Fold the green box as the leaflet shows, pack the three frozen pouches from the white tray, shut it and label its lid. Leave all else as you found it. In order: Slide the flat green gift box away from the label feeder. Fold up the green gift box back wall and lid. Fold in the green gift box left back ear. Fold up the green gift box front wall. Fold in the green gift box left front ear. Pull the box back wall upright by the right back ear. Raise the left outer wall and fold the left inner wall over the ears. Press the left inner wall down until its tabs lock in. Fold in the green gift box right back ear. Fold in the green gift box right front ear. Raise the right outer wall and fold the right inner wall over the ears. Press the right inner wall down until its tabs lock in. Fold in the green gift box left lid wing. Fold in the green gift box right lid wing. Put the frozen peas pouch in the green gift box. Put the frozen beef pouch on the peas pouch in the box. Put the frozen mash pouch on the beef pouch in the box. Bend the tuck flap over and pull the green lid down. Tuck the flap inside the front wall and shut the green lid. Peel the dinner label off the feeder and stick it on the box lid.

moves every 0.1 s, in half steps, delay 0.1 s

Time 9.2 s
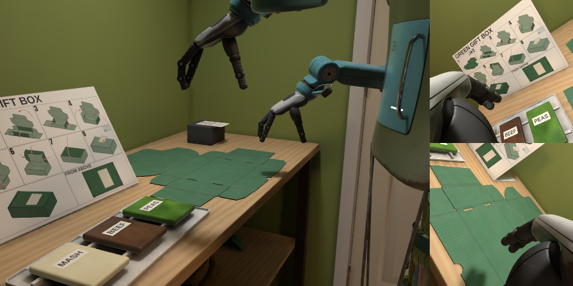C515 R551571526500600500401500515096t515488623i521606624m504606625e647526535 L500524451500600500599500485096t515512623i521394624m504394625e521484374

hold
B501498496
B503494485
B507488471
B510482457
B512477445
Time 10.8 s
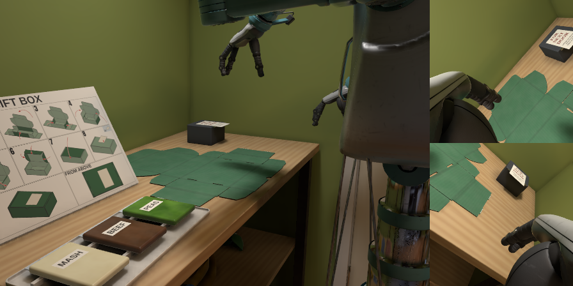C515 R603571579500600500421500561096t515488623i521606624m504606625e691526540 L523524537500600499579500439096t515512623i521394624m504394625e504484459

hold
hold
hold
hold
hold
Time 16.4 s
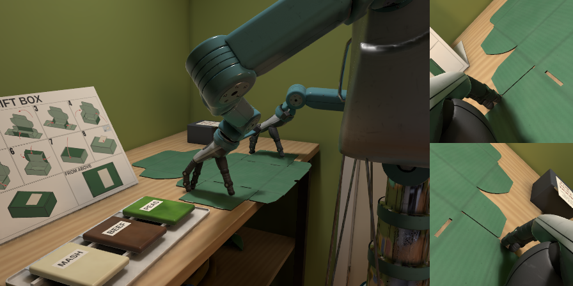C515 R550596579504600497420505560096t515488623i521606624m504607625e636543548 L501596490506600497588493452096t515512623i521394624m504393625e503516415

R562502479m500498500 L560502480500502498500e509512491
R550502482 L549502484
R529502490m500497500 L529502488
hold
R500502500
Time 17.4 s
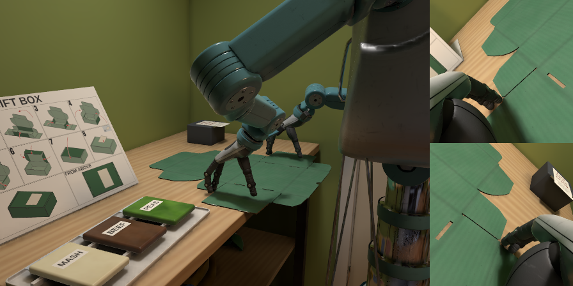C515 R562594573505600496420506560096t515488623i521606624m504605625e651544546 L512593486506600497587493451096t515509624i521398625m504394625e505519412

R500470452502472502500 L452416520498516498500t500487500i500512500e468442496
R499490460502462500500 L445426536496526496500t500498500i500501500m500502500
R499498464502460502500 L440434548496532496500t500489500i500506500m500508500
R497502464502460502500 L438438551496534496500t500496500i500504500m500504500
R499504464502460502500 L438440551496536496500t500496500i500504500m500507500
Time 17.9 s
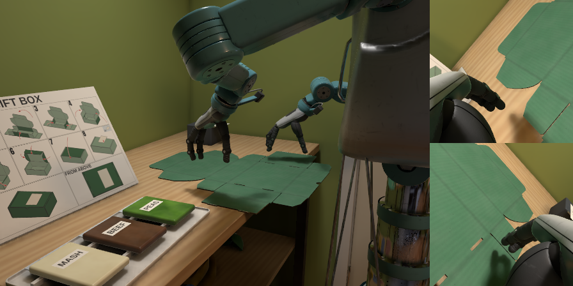C515 R562588562503600500406503535096t515488623i521606624m504606625e655542548 L498573494508599493575490435073t515493625i521411626m504399625e497505411

R499502466504460502500 L436442553496536496500i500502500m500510500
R501502466504462502500 L433448557496534498500m500512500
R501504466502462502500 L433456561498534498500t500499500m500502500e490464553
R499504466502460502500 L433462565498532498500t500487499i500508500m500501500
R499504466502460504500 L429468569498530498500t499500500i500501500m500502500
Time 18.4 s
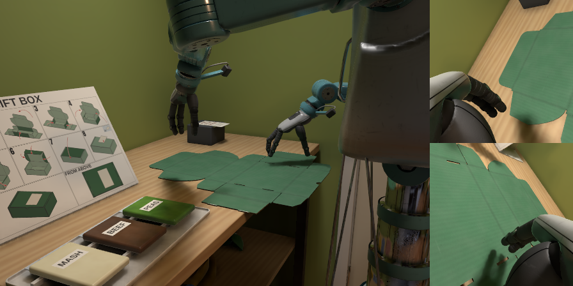C515 R562589552501600504400501500096t515488623i521606624m504606625e657539553 L481559509508599487551485415065t516491625i521414626m504409625e493494421

R499504466502460502500 L429472569496530500500t500503500m500505500
R500502468502462502500 L433488563498526500500i500496500m500505500
R500502470502466502500 L440516552498516500500
R500502472502468502500 L449534538500508502500t500501500
R498502470502466502500 L470528522500504502500
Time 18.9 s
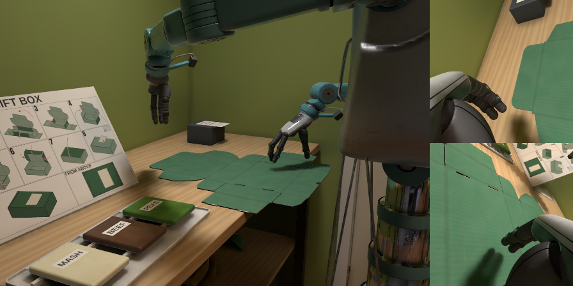C515 R561590544497600506406499466096t515488623i521606624m504606625e656535559 L464557525507598483532482407062t515492624i521415626m504414625e497493444

R501504466502462502500
R501504464504460502500
R501502466504460502500
R499502466502462502500 L498502498
R499504466502462502500
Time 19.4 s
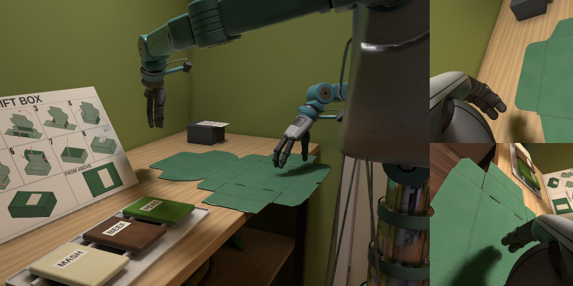C515 R561591535492599508424499436096t515488623i521606624m504606625e652533562 L461559526506598483531482407062t515492624i521415626m504414625e501494451

R499504466502460502500
R500504468504462502500
R502512476509474511500
R505522482515486519500
R507524488514494521500
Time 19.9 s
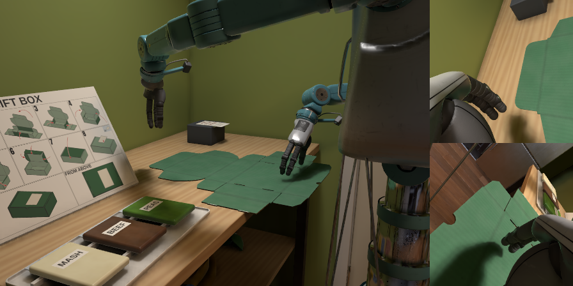C515 R561593527484598510446499416096t515488623i521606624m504606625e647533563 L461559526506598483531482407062t515492624i521415626m504414625e500494451

R506520494513498519500
R504516498507500515500
R502512498503500508500
R502512500504500506500
R502512500504500504500
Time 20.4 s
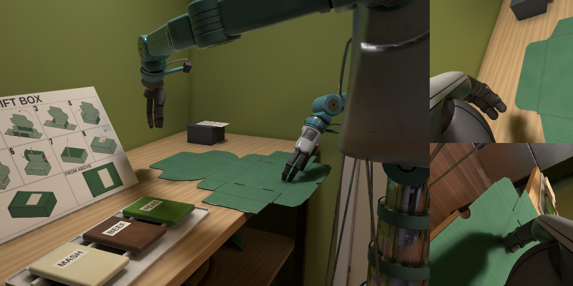C515 R562597526470594517448499415096t515488623i521606624m504606625e652534561 L461559526506598483531482407062t515492624i521415626m504414625e500494451

R502514500504500504500
R502514500504500504500
R502516500504500504500
R502516500504500502500
R502512500504502500500m501501501
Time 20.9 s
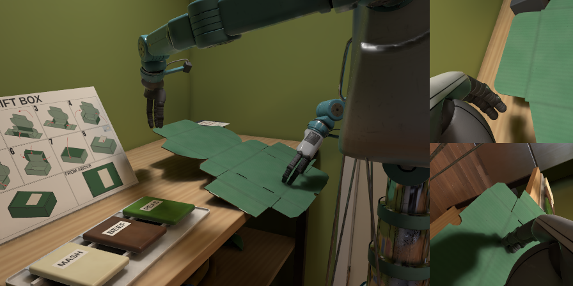C515 R562599526465592519448498415096t515488623i521606624m504606625e654535559 L461559526506598483531482407062t515492624i521415626m504414625e500494451

hold
hold
hold
L500530500
L502558498
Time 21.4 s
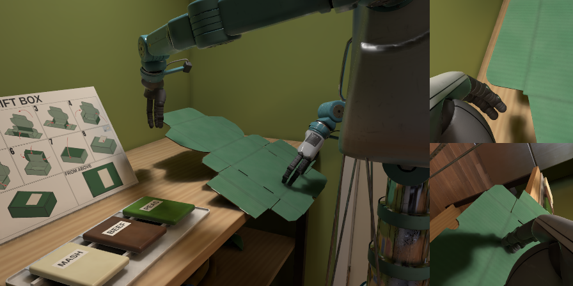C515 R562599526464591520448497415096t515488623i521606624m503606625e655535559 L461560526506598483531483407062t515492624i521415626m504414625e500494451

L508568495
Rm502501500 L513556493
Rm502502500 L521534488
R498508502 L527514484e479502458
R494504506 L521502486
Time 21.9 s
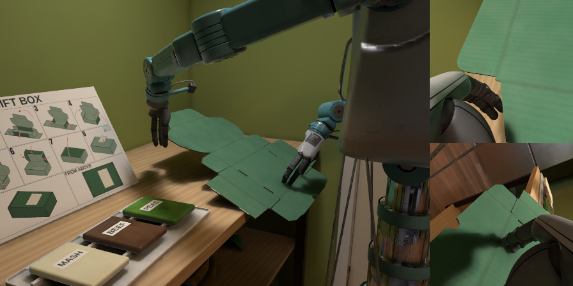C515 R562599526464591519448497415096t515488623i521606624m504606625e655535559 L465573524506598483531482407062t515492624i521415626m504414625e503501451

R487498509 L513500493
R481494511m501502501 L506500496
R479494512 L504500496
R477494516m499500501 L506500496
R473496518m498498500 L506502496
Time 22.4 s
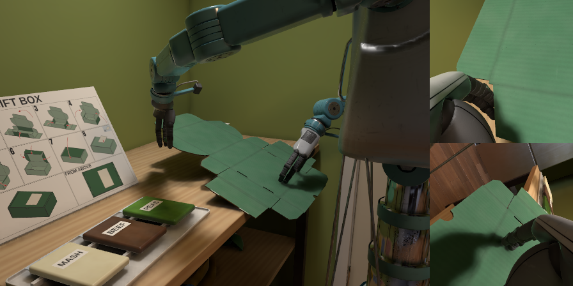C515 R559598528464591519448498415096t515488623i521606624m507609625e653535560 L468573522506598483531483407063t515492624i521414626m504414625e500501445

R470498520500502496500 L506502496
R468500522499502492500m497496501 L508502497i501502500
R466504525495502484500 Li502503500
R466508523492502477500m496494502 Li502504500
R474516520491502481500
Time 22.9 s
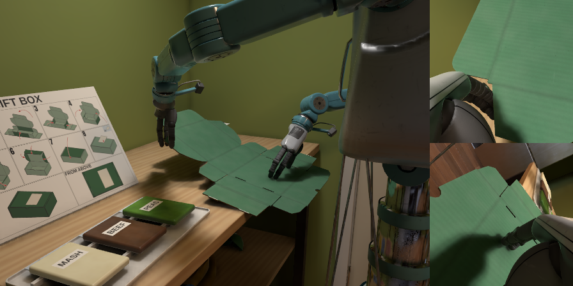C515 R552596532471594515449498414096t516487623i521606624m506610624e645534562 L469573522506598484532483407063t515492624i521413625m504414625e499501443

R485522515497502488500m496493502 Li501503500
R493520512
Rt497504501m498494501
R497516510500502498500t496504501m500495501
hold
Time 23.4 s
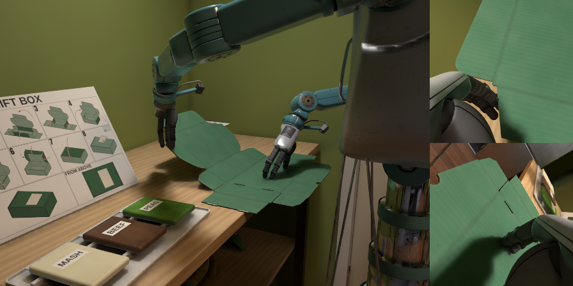C515 R549597532477597512448498415096t518485622i522607624m502606626e638534562 L469573521506598483531482407062t515492624i521416625m504414625e499501444

Rt495505502i499498501m501496501
Rm501496501 L506488496506504502500i500501500
Rt495506502 L519464485516508505500i500500501
R499516508m501497501 L532448472522516506500
Rt496506502i498497501m502497501 L541442465520526504500
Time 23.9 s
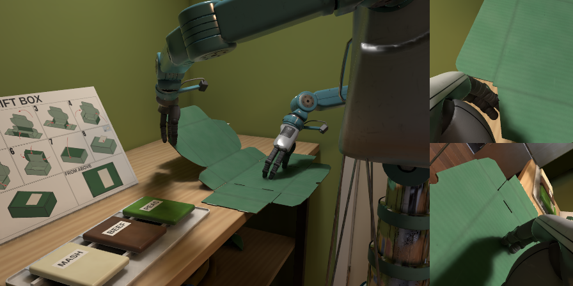C515 R549597533477597512448498415096t515486622i522607624m503606626e638534562 L472568520503599490528490405062t515492624i521415626m504414625e497500437

L547444461514532501500i501501500
Rt497507502 L551448458508536499500
Rm502496500 L558458456502536496500i501501499e494476443
Rt498507502 L559470456499536492500e497482458
Rt499507502i500497501 L561478457497538490500e499488466
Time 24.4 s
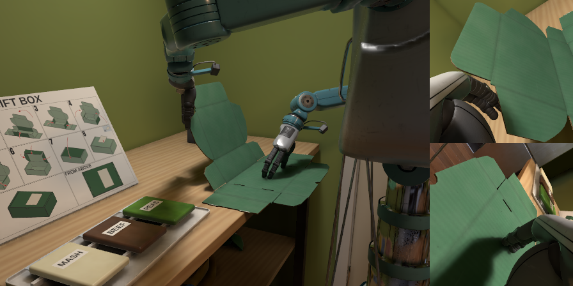C515 R549597533477596512447498415096t513487623i520606624m504607625e638534562 L487554508502600499496499400063t515492624i521414625m504414625e493493415

Rm502496501 L559484460495538488500i500502500e500494474
Rt500507502 L557490464495536488500e501498482
L555498466497536488500e503504486
Rt501507502i500496501 L550516476497534490500
L541536491497526490500
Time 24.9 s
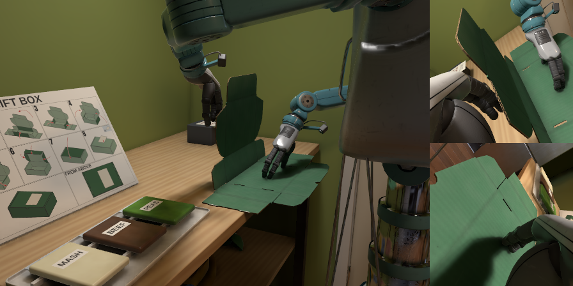C515 R549597533477596512447498415096t514487623i521607624m504607625e638534562 L503552498510599495464499407062t515492624i521415625m504414625e494494410

Rt501508502 L531556508497520492500
Ri501495502 L524570522497514492500i500500501
L516582527496508494500i500499501
Rt502509503 L504586526498502496500
Ri500495502 L496586522498500496500
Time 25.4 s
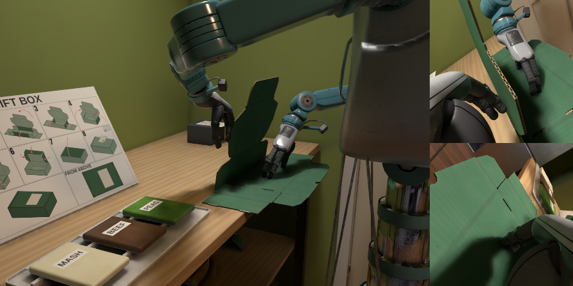C515 R549597533477596512447498415096t514487622i521607624m504607625e638534562 L509568502516598491453499411062t515492624i521416626m504414625e496502418

L497584516496500496500i501499500e519538542
Ri500495502 L505570508e514528527
L516546495i501498500
L525528486
Rt502509503 L529524482
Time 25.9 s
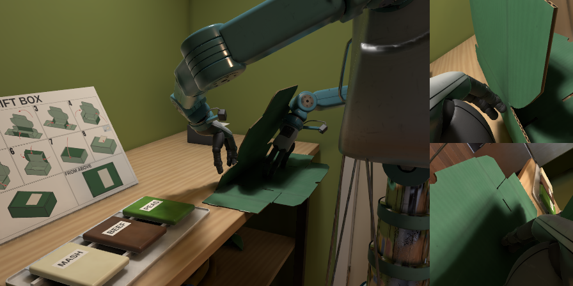C515 R548597533477596512447498415096t514488623i521606624m505606625e638534562 L510584504518598490454500411062t515492624i521415626m504414625e500511425

Rm501496502 L527522484i502498500
L517518487
L500510496i503498500
Rt503508502m500496501 L475498506
L455492511498502502500i503499500
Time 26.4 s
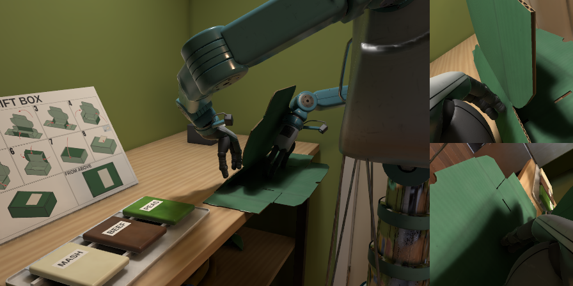C515 R549597533476596512448498415096t515488623i521605624m505606626e638534563 L512586503518598491454500411063t515492624i520414625m504414625e500512422

L443494506504502504500
L438498495510500507500i502501500
L437508481513500511500i501502500
L438512471515500511500
Rt503509503m500496500 L441512463515498509500i499501500
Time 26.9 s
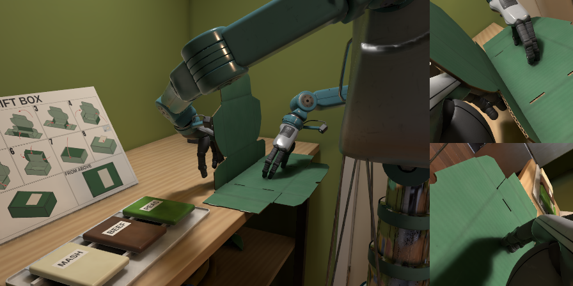C515 R549597533477596512448498415096t515487623i521605624m505606626e638534563 L498586501513599498453504412063t515492624i523414625m504414625e500512422

Ri500496501 L443510456517498507500i498501500e503502458
Rm499496500 L443510454517498507500e505502458
L457506465514498507500e504504470
L479506482e503504484
L492502497502500500500e500500496
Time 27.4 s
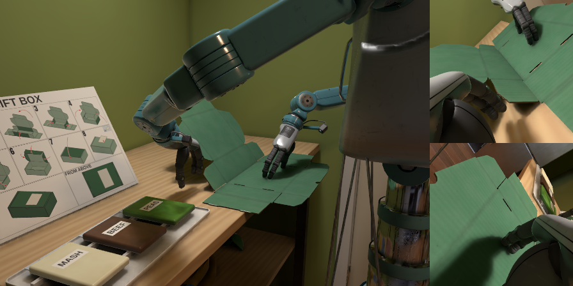C515 R549597533477596512448498415096t515488623i521606624m504604625e638534562 L485588491506599512454513412062t515492624i521415625m504414625e501513412

Rt504507502m500499501
Rm500500501
Ri500494501
Ri500493501
Ri500492502m500501500 L500502502
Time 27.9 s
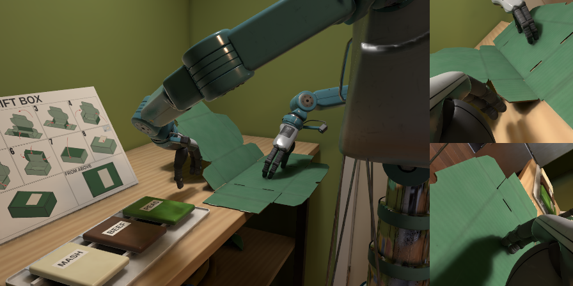C515 R549597533477596512448498415096t515488623i521606624m504604626e638534563 L484588491507599512454514412062t515492624i521415625m504414625e501514412

Ri500491503
Ri500489503m500502500
Ri500487503
Ri500486504m500502500
Ri500484504
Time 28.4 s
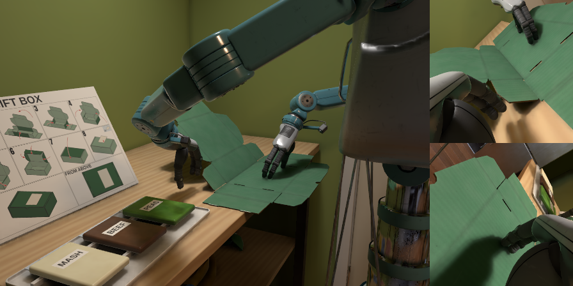C515 R548597533477596512448498415096t515488623i521604624m504606626e638534563 L485588491507599512454514412062t515492624i521415625m504414625e501514412

Ri501486503
hold
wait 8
Rt503509502
hold
hold
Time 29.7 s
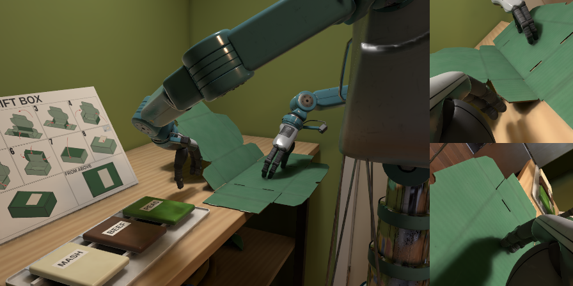C515 R548597533476596512448497415096t515487623i521603625m504607626e638534563 L485588491507599512454514412062t515492624i521415625m504414625e501514412

hold
Rt503508502
Rt503507502
Rt503506501
Rt503505501
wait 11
Rt503504500
hold
hold
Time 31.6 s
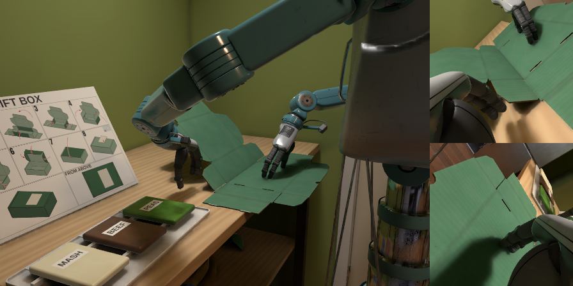C515 R548597533476596512448498415096t515488622i521603625m504607626e638534563 L485588491507599512454514412062t515492624i521415625m504414625e501514412

Rt505504501
Rt504504501
Rt503505501
Rt503505501i501487503
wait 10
Rt502504501
hold
hold
hold
hold
Ri500487503
hold
hold
hold
hold
Rt503505501
hold
hold
hold
hold
hold
hold
Ri501487503 L492508519504498496500
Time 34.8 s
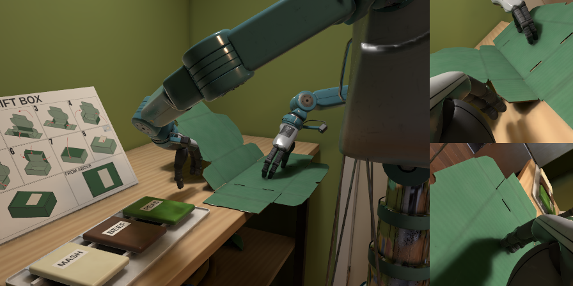C515 R548597533477597512448498415096t515488622i521603625m504607626e638534563 L485588491507599512454514412062t515492624i521415625m504414625e501514412

Rt504504501 L487512535510494495500
L506512533513496493500
L531510516510498495500
L544506497506500496500
L548502482
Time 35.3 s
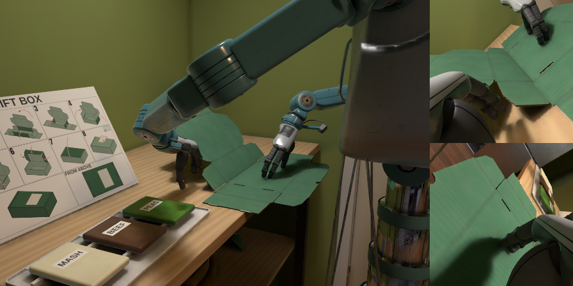C515 R548597533477596512448498415096t516488622i521603625m504607626e638534563 L488590497511597520457523413062t515492624i521415625m504414625e504518414

L550502476
L552504476i501499500
L550498478496500502500
L552496482494500504500i501499500e492476467
L552492496489502507500e487472485
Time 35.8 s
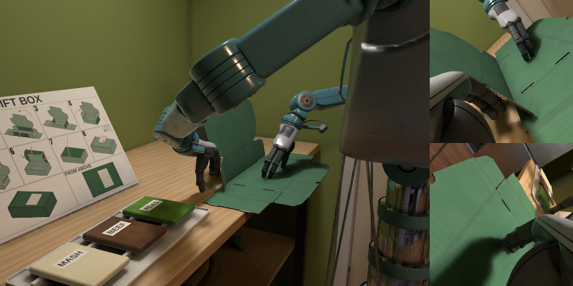C515 R548597533476596512448498415096t516488622i521602625m504607626e638534563 L499590492511597520458522412062t515492624i521415625m504414625e505517404

L553490510485502507500e484472505
L550488524483500507500
L544488533485500509500
L535490543487500507500
L528492550488500505500
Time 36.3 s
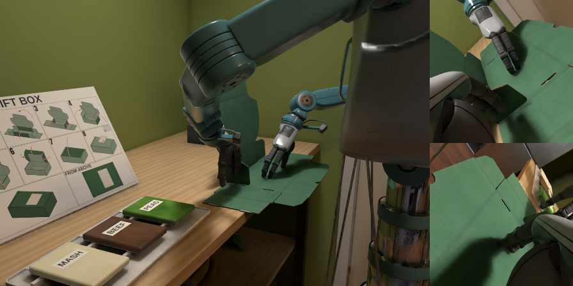C515 R548597533476596512448498415096t516488622i521602625m504607626e637534562 L512587494504600508456509410062t515492624i522414625m504416625e501510406

L520496554490500505500m500498500
L514498553492500503500
L508500533496500502500
L502498506
L497498456
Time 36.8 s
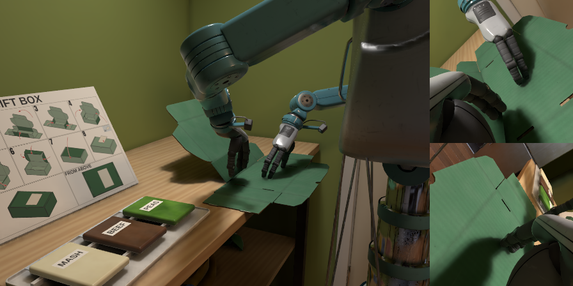C515 R548597533477596512448498415096t516488622i521602625m504607626e637534562 L517586506500600500456500410062t515492624i522414625m504414625e500511419

L497496413
Ri500488502 L510494394m501499500e497472406
L530492400m501500500
Ri500488502 L553494412500502502500m500501500
L570498425504502504500
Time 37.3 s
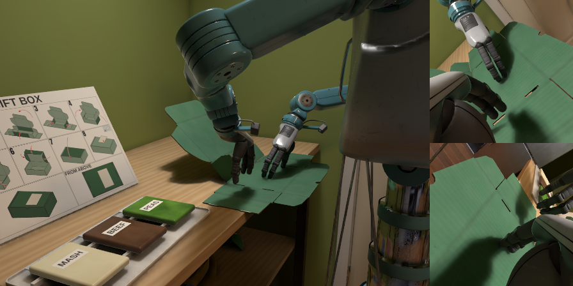C515 R548597533476596512448498415096t516488622i521602625m504607626e638534563 L520584486500600500456500410063t515492624i522414625m505414625e500506401

Ri500487503 L582504450511506513500
L586510474516508523500
L589512491520510530500
R506518506 L589512497524510530500
R503506510499500492500 L588512499526508530500
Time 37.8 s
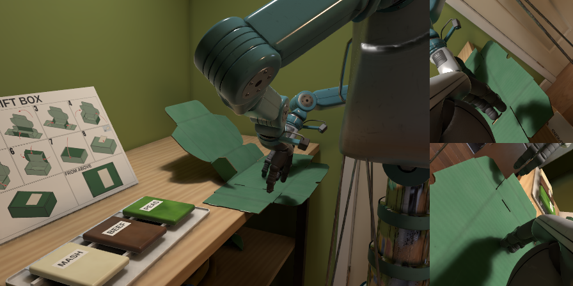C515 R548597533477596512448498415096t516488622i521602625m504607626e638534563 L543586474482597513450503413062t515492624i522414625m504415625e512516386

R501492518495500486500 L588514499526508532500
R496492530490498477500i501490502 L582524500524508532500
R491498533484498471500t498498501 L574536502522508528500
R490506527486498473500t497497500i500506499 L548566506516504521500
R493512517489498481500t497497500i500513497 L521590512511502515500
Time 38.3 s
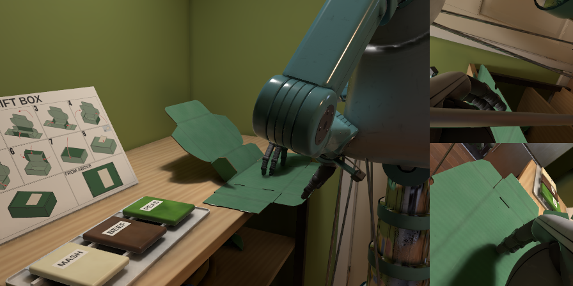C515 R548596538491599504449499414093t518491623i521591628m504607626e631532565 L562591475461586533444506417062t515492624i522414625m504415625e529530382

R497514510495498490500i500514497 L493576517507500509500e533528519
R500516504i500512496 L474540522
R500518502i500505498m500499500 L471496518502500502500
R502520500t499500500i500501500 L483464509
R502520500 L494466504
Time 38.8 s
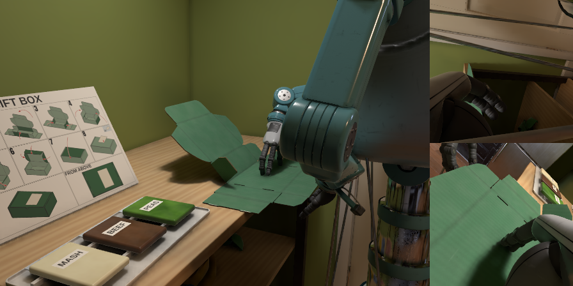C515 R547597540499600498450497413096t516487623i521604625m505607625e625531564 L561604480455581538443507418062t515492624i522414625m504415625e536535385

Rm498499501
Lm499500500
Rt498502501m498499502 L498498502
R504520502
R504522502 L495488508497498492500m498499500
R504526502t498503501m498499502 L489466519490494479500
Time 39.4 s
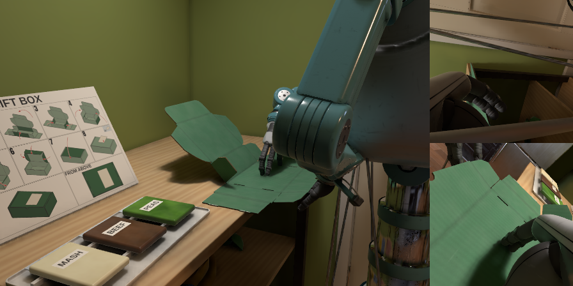C515 R547597540498600498450497413096t516487623i521606624m505607625e625531564 L560600480455581538443507418062t515492624i522414625m505415626e533534385

R502528502 L482448531482492471500m498499499
Rt498503501 L477444540478492468500
L470450546478492472500m498496500
R506528500t498504501m499499502 L466460550480490474500m497494501
L460470553482490477500
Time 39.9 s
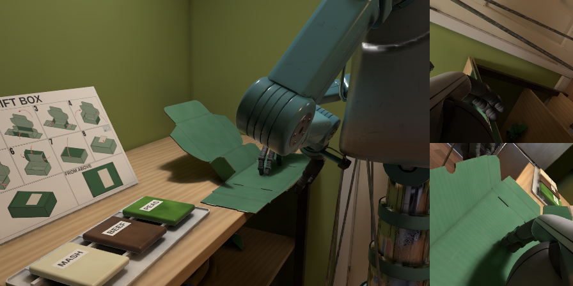C515 R547597540498600497450497414096t515486623i521606624m504607625e625531563 L557589486473593523449506414061t515492624i522414625m505418624e520530394

L456484555481490481500m497494500
Rt498505501 L456492553483492483500
L456500545485494487500
Rm499498502 L457508537491496489500
L460514529495496492500m499496501
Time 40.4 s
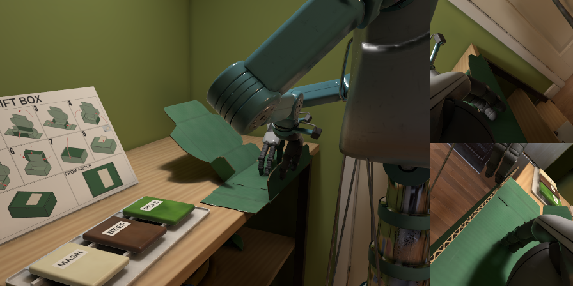C515 R547597540497600498450497414096t515486622i521606624m504607625e625531564 L549585497488599507455501411062t515492625i522414625m503415624e511526409

Rt498506502 L468516520496498494500m499495501
L481510511
Rt499506502 L496502494m499496501
Rt499506502m500498503 L514492471
L528488450500498502500
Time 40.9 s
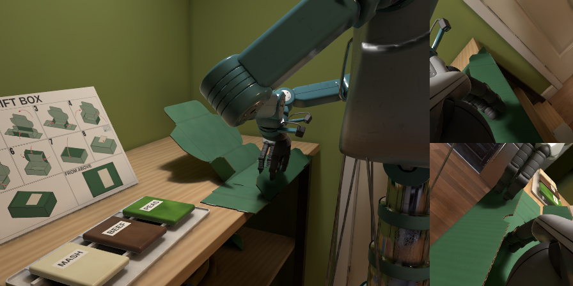C515 R547597540497600497450496414096t515487623i521606624m504607625e625531564 L544586499492600505455501411064t515492625i522414625m503411625e509524410

L531494440502498504500m500501501
L523504434503498508500m500503500e515498441
Rt498506501m499497501 L516516427505500514500m500503500
L506526426507500515500m500503500
L490532427505500508500m501502500
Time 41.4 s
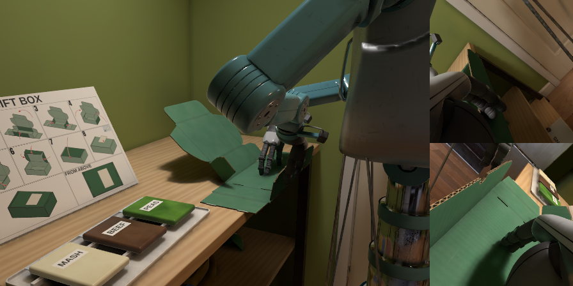C515 R547597540497600497450496414096t515487623i521606624m504607626e625531564 L550586484486599507456500410064t515492624i522414625m503412626e512524398

Rt498507502 L473534432502500504500
L463536435m501501499
L468528447
Rt498508502 L480516472
hold
